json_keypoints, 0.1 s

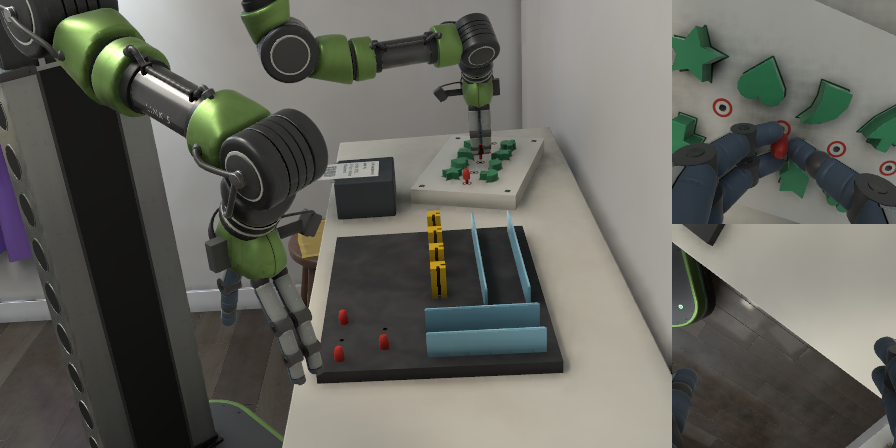R 665 -123 174, 0 0 -100, 100 0 0, 126, tips 0 -75 146, 12 74 147, -12 74 147. L 261 661 63, 4 -2 -100, -70 72 -4, 1, tips 0 10 145, 12 -10 146, -12 -7 146. Base. Camera 1334 -499 656, -73 53 -42, 63 77 -11
{"right": {"points": [665.6, -123.3, 294.4, 592.1, -123.5, 174.7, 738.2, -123.5, 174.1], "thumb": [0.0, -74.8, 145.6], "index": [11.5, 73.6, 146.7], "middle": [-11.5, 73.6, 146.7]}, "left": {"points": [256.6, 662.7, 183.4, 254.1, 668.5, 63.1, 268.8, 653.3, 63.9], "thumb": [0.0, 10.1, 144.7], "index": [11.5, -9.9, 146.5], "middle": [-11.5, -6.5, 145.7]}, "base": [0.0, 0.0, 0.000]}

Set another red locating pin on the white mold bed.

{"right": {"points": [665.8, -123.6, 294.3, 592.3, -123.7, 174.6, 738.4, -123.7, 174.1]}, "left": {"points": [256.9, 663.0, 180.3, 254.0, 667.4, 60.0, 268.0, 653.1, 60.8], "thumb": [0.0, 3.4, 142.1], "index": [11.5, -2.9, 143.5], "middle": [-11.5, -1.8, 143.8]}, "base": [0.1, -0.2, 0.000]}
